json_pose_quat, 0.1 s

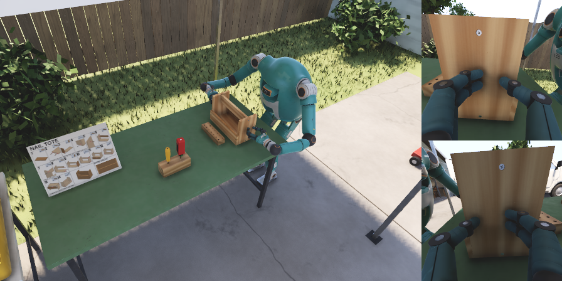R 433 -197 110, 4 100 -1, 100 -4 -3, 43, tips 0 -29 144, 12 30 145, -12 31 145. L 444 168 118, -1 -100 0, -100 1 2, 28, tips 0 22 142, 12 -23 145, -12 -23 145. Base. Camera 1552 1174 1359, -44 -58 -68, -82 57 5
{"right": {"position": [0.433, -0.197, 0.110], "rotation": [0.494, -0.520, -0.485, -0.500], "gripper": 0.043, "thumb": [0.000, -0.029, 0.144], "index": [0.012, 0.030, 0.145], "middle": [-0.012, 0.031, 0.145]}, "left": {"position": [0.444, 0.168, 0.118], "rotation": [0.506, 0.503, -0.499, 0.492], "gripper": 0.028, "thumb": [0.000, 0.022, 0.142], "index": [0.012, -0.023, 0.145], "middle": [-0.012, -0.023, 0.145]}, "base": [0.000, 0.000, 0.000]}

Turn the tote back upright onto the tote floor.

{"right": {"position": [0.431, -0.186, 0.104], "rotation": [0.494, -0.511, -0.493, -0.502], "gripper": 0.048, "thumb": [0.000, -0.033, 0.145], "index": [0.012, 0.032, 0.147], "middle": [-0.012, 0.032, 0.147]}, "left": {"position": [0.442, 0.155, 0.111], "rotation": [0.506, 0.495, -0.503, 0.496], "gripper": 0.047, "thumb": [0.000, 0.032, 0.145], "index": [0.012, -0.032, 0.147], "middle": [-0.012, -0.032, 0.147]}, "base": [0.000, 0.000, -0.001]}
